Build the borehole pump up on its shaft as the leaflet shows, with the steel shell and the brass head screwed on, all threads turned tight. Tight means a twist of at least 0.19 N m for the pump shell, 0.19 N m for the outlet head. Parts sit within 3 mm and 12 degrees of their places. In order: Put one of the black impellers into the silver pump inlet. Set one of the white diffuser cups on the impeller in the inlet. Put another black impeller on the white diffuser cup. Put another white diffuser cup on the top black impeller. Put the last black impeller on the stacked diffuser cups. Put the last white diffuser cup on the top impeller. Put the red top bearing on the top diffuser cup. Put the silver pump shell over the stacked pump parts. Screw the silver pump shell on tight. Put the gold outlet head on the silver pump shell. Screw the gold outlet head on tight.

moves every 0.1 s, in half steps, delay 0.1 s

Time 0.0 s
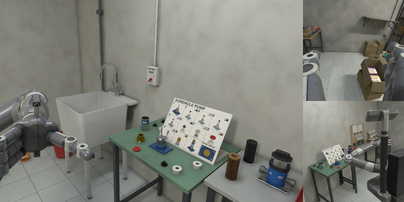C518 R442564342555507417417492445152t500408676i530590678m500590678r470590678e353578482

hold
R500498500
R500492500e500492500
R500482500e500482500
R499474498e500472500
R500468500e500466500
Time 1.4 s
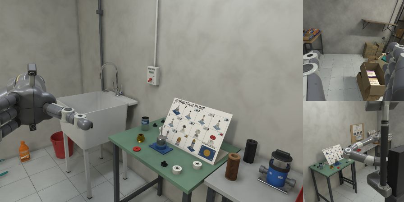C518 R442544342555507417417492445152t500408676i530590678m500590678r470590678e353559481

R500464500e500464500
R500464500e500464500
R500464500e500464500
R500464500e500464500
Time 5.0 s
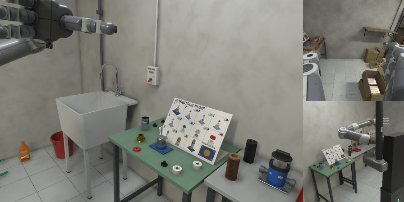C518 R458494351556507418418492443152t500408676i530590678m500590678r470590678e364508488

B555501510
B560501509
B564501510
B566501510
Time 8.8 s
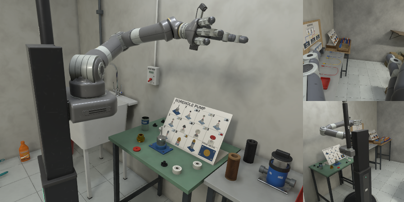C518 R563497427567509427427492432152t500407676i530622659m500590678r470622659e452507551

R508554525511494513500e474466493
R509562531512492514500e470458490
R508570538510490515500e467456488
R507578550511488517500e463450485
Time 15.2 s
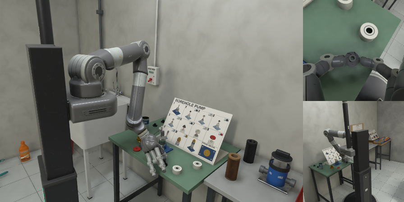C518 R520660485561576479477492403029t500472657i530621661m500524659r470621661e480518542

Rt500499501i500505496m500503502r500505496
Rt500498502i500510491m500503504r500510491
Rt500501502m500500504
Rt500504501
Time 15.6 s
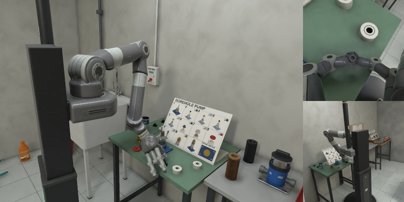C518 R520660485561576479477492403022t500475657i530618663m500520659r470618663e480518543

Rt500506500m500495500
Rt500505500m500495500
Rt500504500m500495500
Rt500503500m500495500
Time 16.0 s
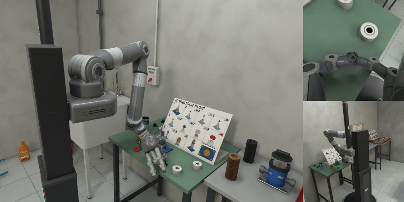C518 R520660485561576479477492403012t500480658i530619662m500515660r470619662e480518543

Rt500499500m500499500
Rt500501499i500504496m500497498r500504496
Rt500502498i500501500m500496497r500501500
R500500500t500504498i500498502m500495497r500498502
R499488503i500496503m500495498r500496503
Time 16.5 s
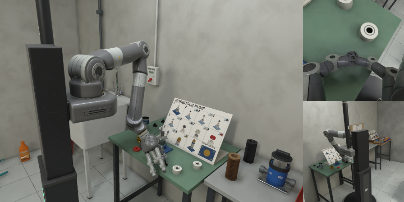C518 R520660485561576479477492403009t500481658i530619662m500513660r470619662e480518543

R499470507i500493505m500494497r500493505
R499450521500484500500i500493505r500493505
R501434538500462500500i500492505r500492505
R506436548500448500500t500504498i500492505r500492505
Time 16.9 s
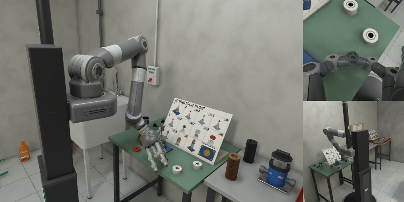C518 R520652489563576485486492401008t500481658i530612667m500513660r470612667e478511542

R515446557502440499500i500492505r500492505
R525458559502438499500i500492504r500492504
R531462558502436499500e522470473
R530462555502436499500i500496502r500496502e525470470
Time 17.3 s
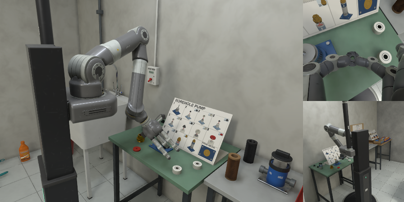C518 R524640502563576514530492405008t500481658i530601673m500513660r470601673e479500538

R522460545503436501500i500495502r500495502e529468465
R510456538503436501500e527464464
R498450532503436501500e518462464
R482446531501436502500e504458469
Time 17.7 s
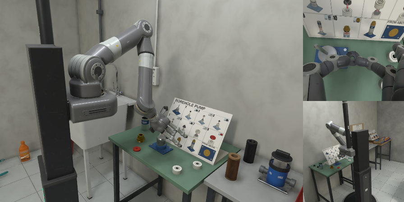C518 R527631513549576542571492430008t500481658i530596676m500513660r470596676e483492531

R470444533501436502500e491458478
R471448544501438502500e480462488
R477454556501440502500e473468496
R485482550501452502500e485494505
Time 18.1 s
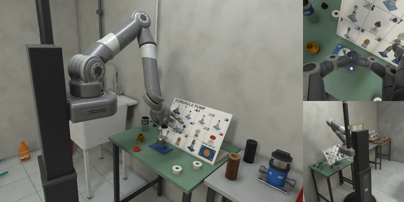C518 R521619522524576560595493471008t500481658i530595676m500513660r470595676e481483527

R494516532501472502500
R500524518501488502500
R501512506502496499500
hold
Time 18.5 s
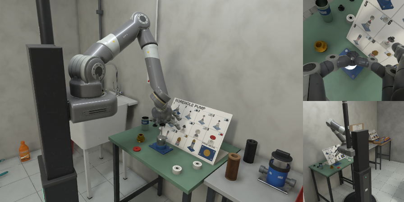C518 R519621529512576564599494489008t500481658i530595676m500513660r470595676e480484528

R499500498500500500500
hold
hold
R499500498
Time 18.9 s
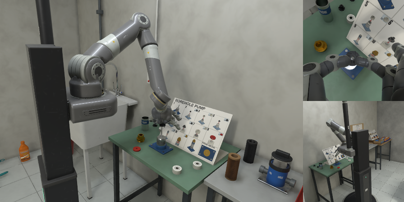C518 R519621528512576564599494489008t500481658i530595676m500513660r470595676e481485528

R498502496501500502500
R498506496
R501512497
R499518498
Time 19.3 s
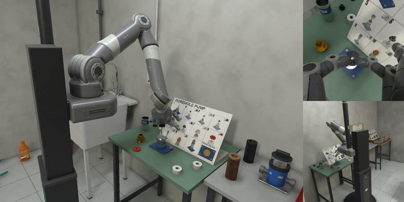C518 R519622528511576564599495489008t500481658i530595676m500513660r470595676e482486528

R499524498
R500534500e516534510
R500542500e521544510
R500548500e524548508
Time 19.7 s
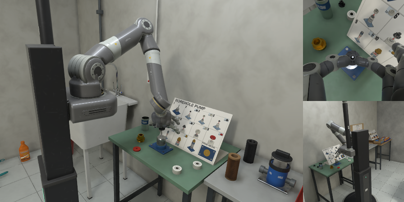C518 R519628528511576564599495489008t500481658i530595676m500513660r470595676e485491529

R499550498e523548506
R499544498e520544504
R500534500e516534501
R500520500e508520503
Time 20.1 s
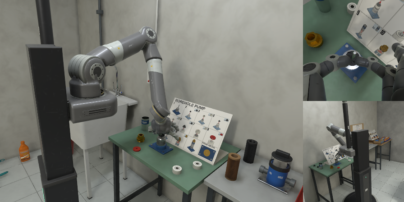C518 R519639528511576564599495489008t500481658i530595676m500513660r470595676e490501531

Re501510502
hold
hold
Ri500499500m500494498r500499500
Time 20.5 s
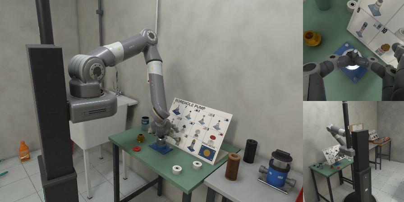C518 R519640528511576564599495489008t500481658i530595676m500513660r470595676e491504531

Rt500499503i500502499m500499503r500502499
R500500500t500483515i500511494m500520516r500511494
Rt500455522i500520489m500551522r500520489
Rt500435517i500523486m500559517r500523486
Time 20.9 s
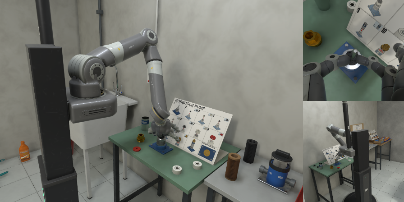C518 R519639528511576564599494489019t500478664i530601673m500520670r470601673e491503531

Rt500436511i500519487m500554503r500519487
Ri500511491r500511491
Rt500477495m500518495
Rt500489496
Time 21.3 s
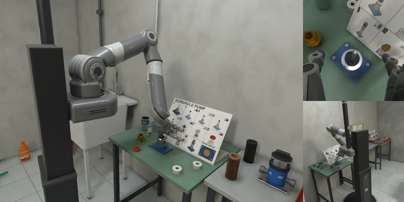C518 R519641528511576564599495489145t500415679i530623659m500584680r470623659e491504531

Rt500496498m500502499
R504486489500502500500t500507499m500491500
R506470472502506499500t500510499m500489500
R512474438502518499500t500510499m500490499e526482471
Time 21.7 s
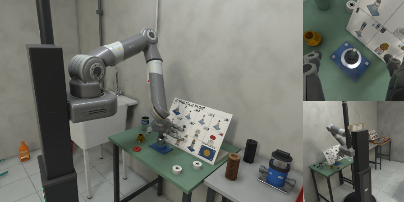C518 R519638526512576564599495488145t500414677i530621660m500582679r470621660e491502530

R519492408501534502500t500509499m500491499e547502456
R523510394503544501500t500507499m500490499e567518442
R523520390502550499500t500506500m500489500e571528433
R523522390502554499500t500507500m500488500e568530430
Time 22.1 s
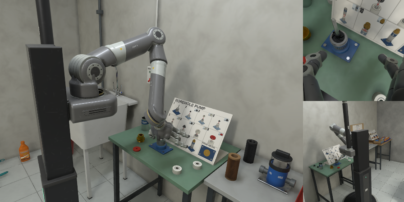C518 R524638506529575559592495462121t500425676i530621661m500569678r470621660e500502521

R522522393503556501500t500507500m500487500e562530427
R522524393503552501500t500508500m500488500e556530425
R523522394502544499500t500508500m500488500e551530423
R520520407500532500500t500509500m500495500e539526436
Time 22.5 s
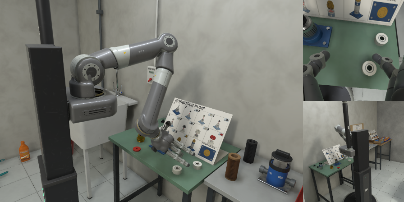C518 R529643481550574544569496428099t500432676i530621661m500555678r470621660e515509504

R516514429500520500500t500509500m500495500e527522451
R508508458t500510500m500496500
R503504483t500510500
Rt500509500m500498500
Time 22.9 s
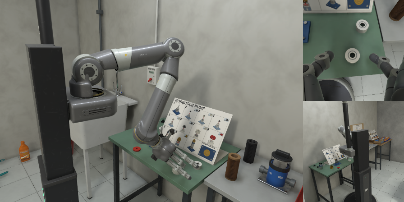C518 R532645468555574538560497420082t500443676i530621661m500548678r470621660e521514493

Rt500499500m500495500r500503497
Rt500501500m500498500r500504496
R507510505498502501500t500504500m500496500
R516528514t500504500
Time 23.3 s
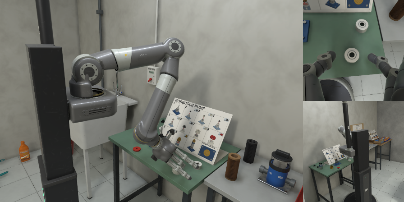C518 R532646468555574538560496420075t500446676i530621661m500545678r470620661e521514493

R514542515t500504500
R509548509499500498500t500505500e505546506
R504542503
R501532502t500501500m500498500r500504496
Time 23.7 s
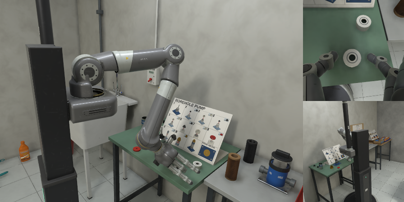C518 R535655470556574537559495420068t500452676i530621661m500543678r470620661e522521494

R500518500498502501500t500504499i500502498m500492499r500503498
Rt500501500i500504496m500499500r500504496
R500500500500500500500t500502500m500502500r500505496
hold
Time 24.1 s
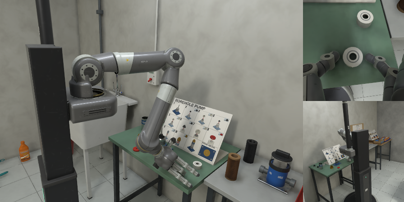C518 R535658470556575536559495419062t500454676i530620661m500539678r470623659e522524494

R500500500t500502500m500498500
Rt500510500m500489500
Rt500512500m500488500
Rt500512500m500488500
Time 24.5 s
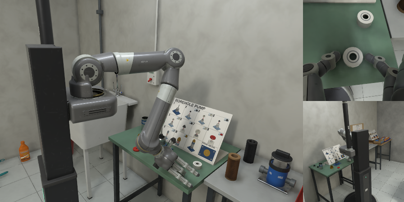C518 R535658471556575536559495419053t500459676i530620661m500535678r470625657e523525494

Rt500511500m500495500
Rt500502499m500497499r500499501
Rt500503498i500503498m500492497r500496504
Rt500505498i500498501m500486496r500493506
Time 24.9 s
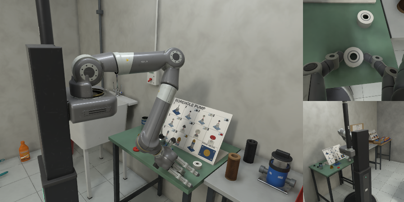C518 R535658470556575536559495419044t500465677i530620661m500532678r470625657e523525494

R500498500t500507498i500494505r500493506
R499484503t500508498i500492506r500492506
R500466504i500492506r500492506e492468511
R495440516500492500500i500492506r500492506e481446525
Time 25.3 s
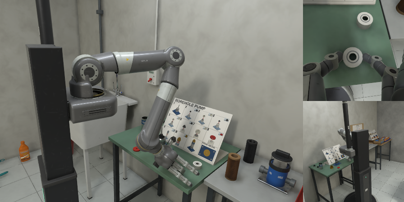C518 R535656471556575536559495419043t500464676i530614666m500530678r470616664e522523494

R489416537500480500500i500492505r500492505e469420536
R482412563500470500500t500508498r500492505e455416545
R477424583500464500500e445422559
R472436597500458500500i500496502r500493504e438432563
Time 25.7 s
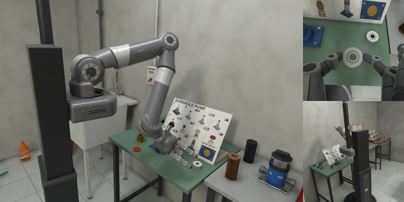C518 R532639481549575545572495430043t500464676i530605672m500530678r470606671e516507502

R471442602500456500500i500495503e430438562
R470444605503456501500e426440557
R470444605503456501500i500496502r500497501e422440550
R472448604500460500500e418442541
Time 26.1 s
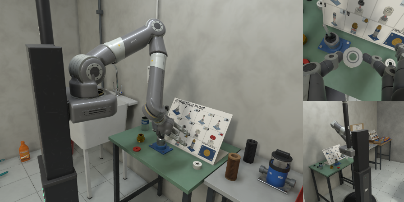C518 R525626504531575559590495457043t500464676i530601674m500530678r470600674e500493516

R473454603500464500500r500497501e418446537
R476474586501474502500i500498500r500496502e438470529
R482500558501486502500e469496522
R491510531i500497501
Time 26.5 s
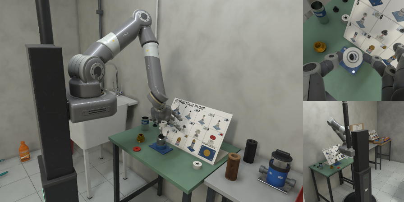C518 R519618525516575564598496480043t500464676i530597675m500530678r470596676e483482524

R498504510502500499500
hold
hold
R501504502498500501500
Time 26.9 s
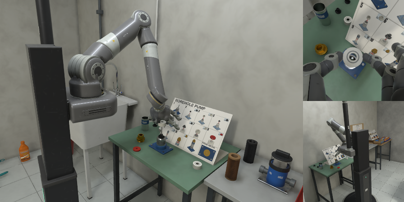C518 R518619527516574565598496481043t500464676i530595676m500530678r470595677e481483526

R502510504
R501524502
R500538500
R499546498e522546513
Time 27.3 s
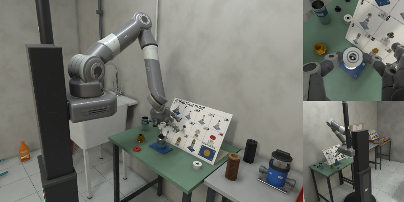C518 R518623528516575564598496481043t500464676i530595676m500530678r470595677e482485527

R500548500e522550513
R500548500e523546511
R499542498e522540504
R501532497e515530504
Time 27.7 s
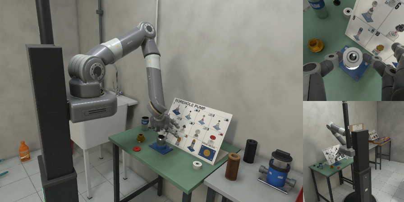C518 R518634528516575564598496481043t500464676i530595676m500530678r470595677e488495529

R500520500
R500516500
R500514500
R500508500
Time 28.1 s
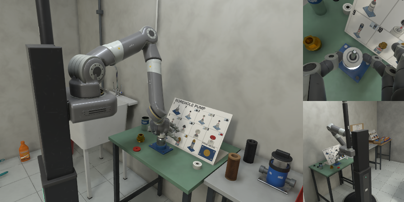C518 R518639528516575564598496481043t500464676i530595676m500530678r470595677e491501530

hold
hold
hold
Rt500500502i500505498m500498501r500505497
Rt500478506i500515492m500515504r500515492
